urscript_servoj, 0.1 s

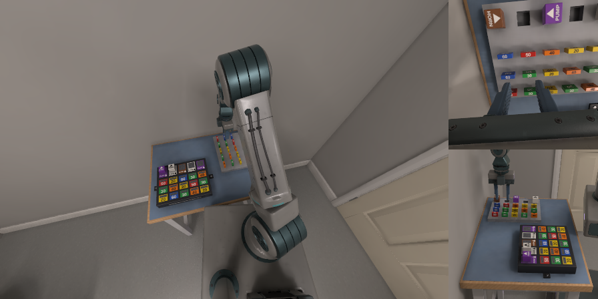R joints -26 34 -17 105 14 43 80, 547 113 96, 0 0 -100, -98 -19 0, 39. Torso joints 508. Camera -3 147 710, 59 -3 -81, -5 -100 0
servoj([-0.4598, 0.5965, -0.3032, 1.8376, 0.2518, 0.7451, 1.3948])
rq_move(165)
set_torso([0.508])

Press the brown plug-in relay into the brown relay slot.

servoj([-0.3383, 0.6463, -0.3024, 1.7536, 0.2560, 0.7788, 1.2864])
